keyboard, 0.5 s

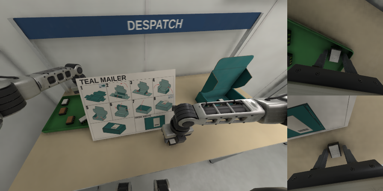R 134 473 170, 1 100 0, 98 -1 19, 48. L -359 470 439, 0 100 0, 93 0 37, 48. Base. Head -3 46. Camera 1310, 0 72 70, 100 0 0

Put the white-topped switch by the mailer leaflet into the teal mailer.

R> x28 L> x28
